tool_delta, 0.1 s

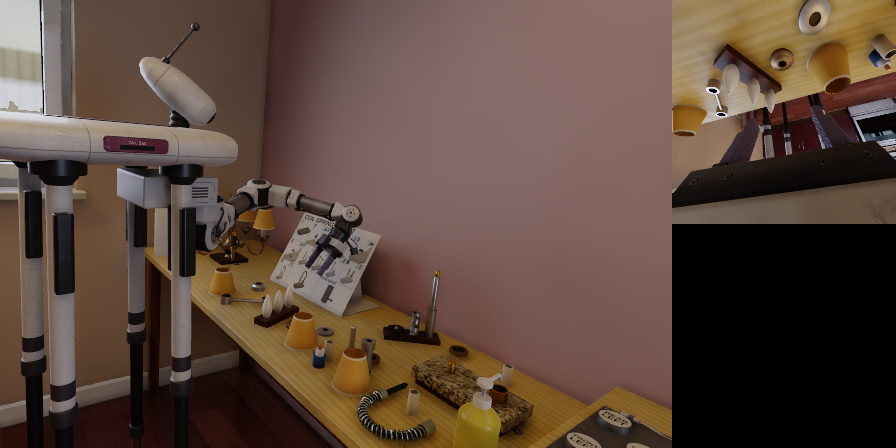R -32 437 1447, -51 80 -32, 53 1 -85, 73. Base. Camera 637, 2 19 98, 100 -9 0

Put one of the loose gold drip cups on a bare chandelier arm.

R500500500 B512536484
